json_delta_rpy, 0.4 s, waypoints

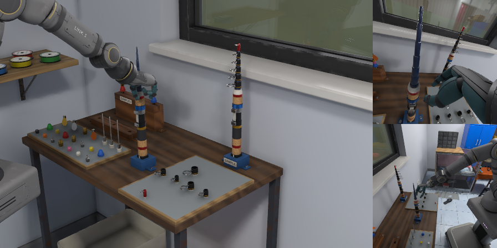R 565 -165 242, 40 30 -87, 60 -80 1, 15, tips 13 20 105, 13 59 105, 5 36 62. Base. Camera -677 -905 748, 83 41 -38, 43 -90 -2

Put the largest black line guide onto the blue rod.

{"arm": {"position": {"x": -3.9, "y": -92.4, "z": -90.4}, "rotation": {"roll": 0.0, "pitch": 1.5, "yaw": -24.0}, "grip": 0.20, "thumb": {"thumb_x": -0.1, "thumb_y": -0.9, "thumb_z": 0.4}, "index": {"index_x": -0.1, "index_y": 0.5, "index_z": 0.4}, "middle": {"middle_x": 0.0, "middle_y": 0.0, "middle_z": 1.4}}, "base": {"forward": -0.1, "left": 0.1, "turn_left": 0.0}}
